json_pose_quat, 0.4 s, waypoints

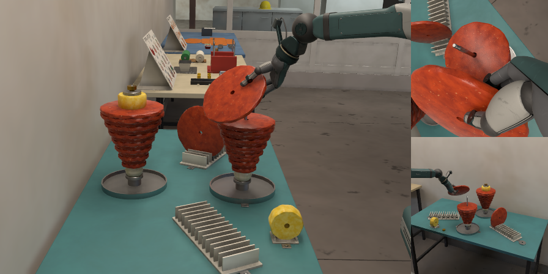R 333 617 373, -9 89 -44, 53 -33 -78, 8, tips 16 35 124, 23 57 125, 4 59 125. Base. Camera -1013 484 665, 93 17 -31, 19 -98 2
{"arm": {"position": [0.333, 0.617, 0.373], "rotation": [0.519, -0.807, -0.260, -0.109], "gripper": 0.008, "thumb": [0.016, 0.035, 0.124], "index": [0.023, 0.057, 0.125], "middle": [0.004, 0.059, 0.125]}, "base": [0.000, 0.000, 0.000]}

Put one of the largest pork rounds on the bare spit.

{"arm": {"position": [0.380, 0.603, 0.385], "rotation": [0.613, -0.768, -0.074, -0.173], "gripper": 0.000, "thumb": [0.019, 0.065, 0.110], "index": [0.020, 0.039, 0.116], "middle": [0.004, 0.049, 0.120]}}
